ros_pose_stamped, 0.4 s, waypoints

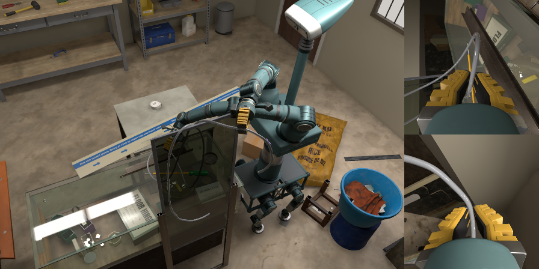R 600 386 655, 64 77 -4, 13 -6 99, 5. L 729 -99 78, 73 49 -47, -39 -26 -88, 4. Camera 1094 1051 1498, -30 -61 -74, -90 43 2
right_pose: {position: {x: 0.6005, y: 0.3862, z: 0.6553}, orientation: {x: 0.290, y: 0.659, z: 0.668, w: 0.188}}
right_gripper: {position: 0.0046}
left_pose: {position: {x: 0.7295, y: -0.0987, z: 0.0776}, orientation: {x: -0.757, y: 0.402, z: -0.243, w: 0.454}}
left_gripper: {position: 0.0045}

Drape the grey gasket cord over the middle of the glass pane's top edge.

right_pose: {position: {x: 0.5919, y: 0.3888, z: 0.6467}, orientation: {x: 0.275, y: 0.684, z: 0.643, w: 0.207}}
left_pose: {position: {x: 0.7295, y: -0.0985, z: 0.0777}, orientation: {x: -0.757, y: 0.402, z: -0.243, w: 0.454}}
left_gripper: {position: 0.0044}
